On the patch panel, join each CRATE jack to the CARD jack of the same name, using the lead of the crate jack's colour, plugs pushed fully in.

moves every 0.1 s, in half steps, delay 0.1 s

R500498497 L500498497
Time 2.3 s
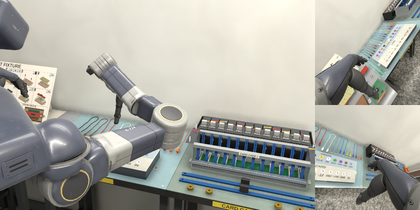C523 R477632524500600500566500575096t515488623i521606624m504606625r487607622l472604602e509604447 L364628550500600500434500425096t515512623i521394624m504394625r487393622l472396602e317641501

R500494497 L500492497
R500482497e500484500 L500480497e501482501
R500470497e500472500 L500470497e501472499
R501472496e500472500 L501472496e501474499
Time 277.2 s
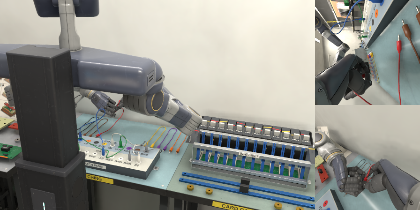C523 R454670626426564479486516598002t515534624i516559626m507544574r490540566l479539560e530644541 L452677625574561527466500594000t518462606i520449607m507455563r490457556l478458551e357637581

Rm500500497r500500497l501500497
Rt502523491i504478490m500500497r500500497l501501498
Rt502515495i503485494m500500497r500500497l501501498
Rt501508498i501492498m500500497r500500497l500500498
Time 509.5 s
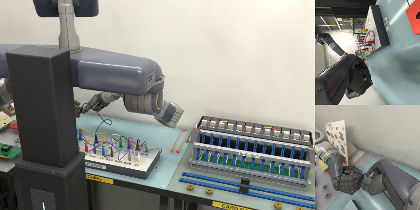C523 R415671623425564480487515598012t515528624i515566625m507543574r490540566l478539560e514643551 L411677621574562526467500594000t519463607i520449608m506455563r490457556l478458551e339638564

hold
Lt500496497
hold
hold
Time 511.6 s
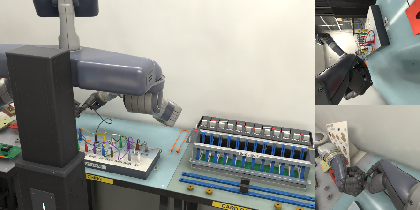C523 R413670622425564481487515598003t515533624i516560625m507543574r490540566l478539560e512642552 L411677621574562526467500594000t519463606i520449607m506455563r490457556l478458551e339638564

Rt500506498i500493498m500500499r500500499l501500499
Rt501515495i502484494m500500497r500500497l501500497
Rt503524490i504476489
Rm500500497r500500497
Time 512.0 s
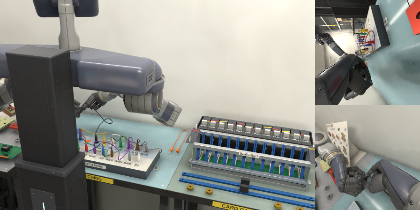C523 R413670622425564481487515598000t515536623i516557625m507543572r490540564l479539558e512642552 L411677621574562526467500594000t519463606i520449607m506455563r490457556l478458551e339638564

Rm500500497r500500497l501501497
Rm500500497
Rm500500497r500500497
R501496499m500500497r500501497l500500498
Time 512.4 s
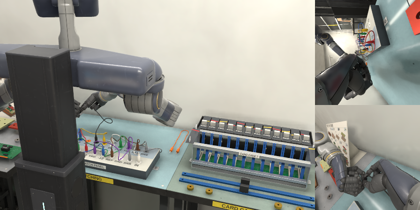C523 R413670622426564480487515598000t515537623i519557625m507543568r490540561l479540555e512642552 L411677621574562526466500594000t519463606i520449607m506455563r490457556l478458551e339638564

R501494499
Rm500500497r500501497l500500498
hold
Lt500496499
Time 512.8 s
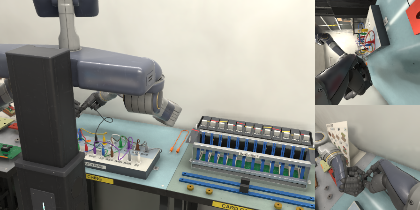C523 R413670622426564480487515598000t515538623i519557625m507543565r490541558l479540553e512642552 L411677621574562526467500594000t518463606i520449607m506455563r490457556l478458551e339638564

Ri501477489m500501498r500501499l500501499
hold
Rt504524490i502474488r500501499 Lt500497499i500503498
Rt504525489i502474487r500501499l500501499 Lt500499500i500501500
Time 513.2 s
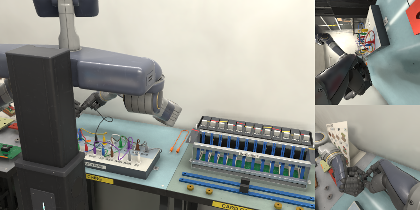C523 R413670622426564480487515598000t514538623i520557625m507544563r490542557l478541552e512642552 L411677621574562526467500594000t518463606i520449607m506455563r490457556l478458551e339638564

Rm500501500 Lt500501500i500499500
Rt504526488i504473486r499501499 Lt501503500i500497500
Lt501505500i500496500
Lt500506500i499491500m500501502r500501502l500501501
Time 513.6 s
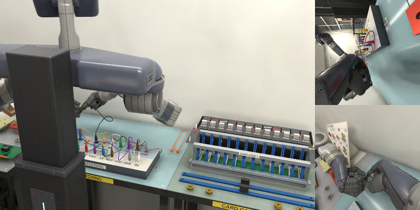C523 R413669622425564481487515598000t514537623i516557625m507545563r490542556l478542551e512642552 L411677621574562526467500594000t518465606i519447607m506455563r490457556l478458551e339638564

Lt500503500i499492500m500501506r500501504l500501503
Lt499500500m500502507r500502507
Lm500501507l501502506
Lm500500506l500500503
